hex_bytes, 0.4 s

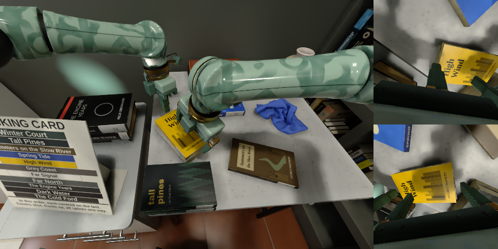R 16 360 255, -15 97 20, 59 25 -77, 110. L -71 376 369, 9 99 -11, 60 -14 -78, 0. Base. Head 9 52. Camera 1193, 0 78 62, 100 0 0

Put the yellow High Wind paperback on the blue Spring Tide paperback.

7FE80583080080080000C80D86D832800800800FFF800800800800800
